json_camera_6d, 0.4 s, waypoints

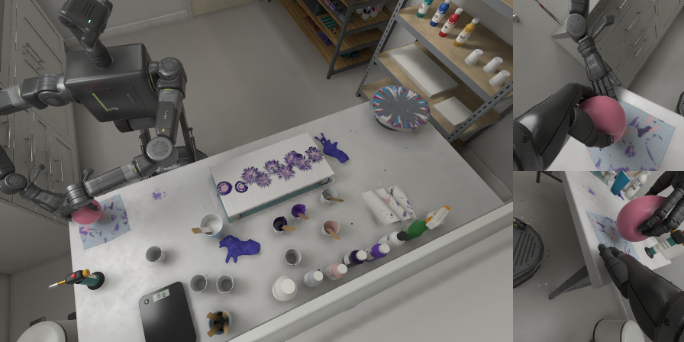R -851 163 1169, 3 49 87, 94 28 -19, 29, tips 56 104 74, 26 143 97, 4 153 102, -17 145 98, -40 123 85. L -700 153 1045, 0 47 89, 100 4 -2, 72, tips 16 -1 124, 21 -88 126, 4 -89 125, -12 -86 122, -28 -85 109. Base. Camera 1097, 0 -46 -89
{"right": {"position": [-0.851, 0.163, 1.169], "rotation": [0.333, -0.828, 0.451, 0.942, 0.276, -0.189], "gripper": 0.029, "thumb": [0.056, 0.104, 0.074], "index": [0.026, 0.143, 0.097], "middle": [0.004, 0.153, 0.102], "ring": [-0.017, 0.145, 0.098], "little": [-0.040, 0.123, 0.085]}, "left": {"position": [-0.700, 0.153, 1.045], "rotation": [0.047, -0.884, 0.465, 0.999, 0.042, -0.021], "gripper": 0.072, "thumb": [0.016, -0.001, 0.124], "index": [0.021, -0.088, 0.126], "middle": [0.004, -0.089, 0.125], "ring": [-0.012, -0.086, 0.122], "little": [-0.028, -0.085, 0.109]}, "base": [0.000, 0.000, 0.000]}

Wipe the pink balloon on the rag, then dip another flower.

{"right": {"position": [-0.854, 0.162, 1.175], "rotation": [0.334, -0.832, 0.443, 0.942, 0.295, -0.158], "gripper": 0.014, "thumb": [0.056, 0.104, 0.074], "index": [0.026, 0.143, 0.097], "middle": [0.003, 0.140, 0.115], "ring": [-0.017, 0.145, 0.098], "little": [-0.040, 0.123, 0.085]}, "left": {"position": [-0.692, 0.177, 1.082], "rotation": [0.047, -0.885, 0.464, 0.999, 0.042, -0.021], "gripper": 0.057, "thumb": [0.016, -0.008, 0.125], "index": [0.021, -0.085, 0.126], "middle": [0.004, -0.088, 0.125], "ring": [-0.013, -0.084, 0.122], "little": [-0.028, -0.085, 0.109]}, "base": [0.000, 0.000, 0.000]}
